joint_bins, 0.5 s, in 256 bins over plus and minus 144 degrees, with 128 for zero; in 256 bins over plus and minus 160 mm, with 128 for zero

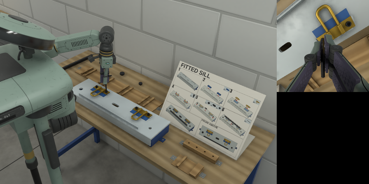R joints -84 105 66 118 63 108 166, 558 149 143, -9 4 -99, 44 90 -1, 5. Torso joints 618. Base. Camera -156 -898 976, 54 60 -59, 75 -67 1

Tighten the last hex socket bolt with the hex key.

125 133 130 126 122 123 98 0 127 128 128 128
